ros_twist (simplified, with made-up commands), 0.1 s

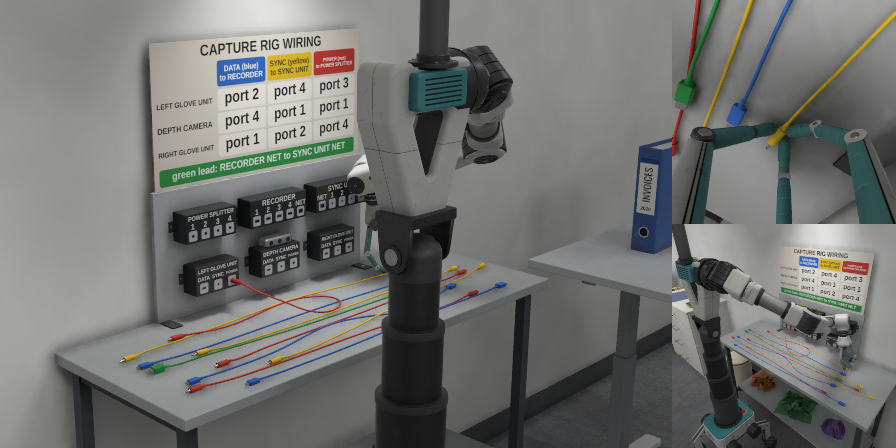R 538 -551 10, -7 -24 -97, 100 1 -7, 13, tips 0 -17 199, 9 5 196, -10 6 200. Base. Camera -1193 1428 843, 68 -69 -26, -71 -70 1

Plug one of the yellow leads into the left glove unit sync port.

twist: {linear: {x: 0.000, y: 0.000, z: 0.000}, angular: {x: 0.00, y: 0.00, z: 0.00}}
gripper: {position: 0.015}
thumb: {thumb_x: 0.000, thumb_y: 0.000, thumb_z: 0.000}
index: {index_x: 0.000, index_y: 0.000, index_z: 0.000}
middle: {middle_x: 0.000, middle_y: 0.000, middle_z: 0.000}
cmd_vel: {linear: {x: 0.000, y: 0.000}, angular: {z: 0.00}}
